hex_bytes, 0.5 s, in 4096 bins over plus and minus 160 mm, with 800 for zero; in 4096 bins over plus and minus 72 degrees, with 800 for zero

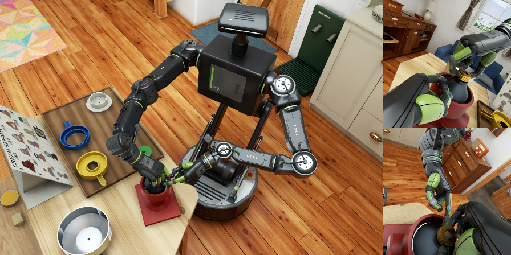R -100 1022 617, 1 100 0, 97 -1 -24, 18, tips 17 23 107, 17 69 108, 7 43 74, -10 41 66, -21 39 59. L -44 1059 668, -88 42 21, 25 3 97, 0, tips 32 -78 95, 29 -109 122, 6 -40 64, -10 -37 59, -22 -38 54. Base. Camera 1965, 3 76 65, 100 -3 0

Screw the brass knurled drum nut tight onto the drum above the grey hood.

8047F08088067F3C23FA980786C7DE8037BA7D08008017C38018017D48088047D97FF7FE801800800800FFF8008008008007EB7F0800800800800800800800800800800800800
